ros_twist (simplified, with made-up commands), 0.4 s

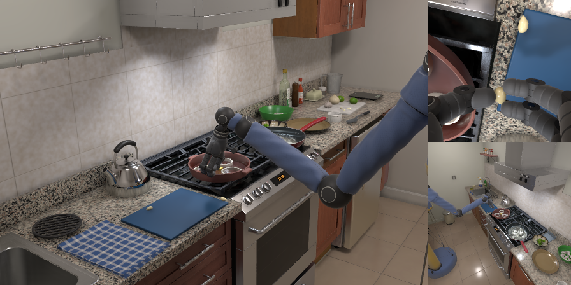R 747 -767 1020, 22 -16 -96, 56 83 -1, 6, tips 0 -16 159, 15 13 160, -15 13 160. Base. Camera 868 1058 1780, -7 -94 -32, -100 8 -3

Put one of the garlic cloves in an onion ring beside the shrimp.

twist: {linear: {x: 0.013, y: -0.131, z: 0.006}, angular: {x: 0.16, y: 0.03, z: -0.67}}
gripper: {position: 0.000}
thumb: {thumb_x: 0.000, thumb_y: 0.000, thumb_z: 0.000}
index: {index_x: 0.000, index_y: 0.000, index_z: 0.000}
middle: {middle_x: 0.000, middle_y: 0.000, middle_z: 0.000}
cmd_vel: {linear: {x: 0.000, y: 0.000}, angular: {z: 0.000}}
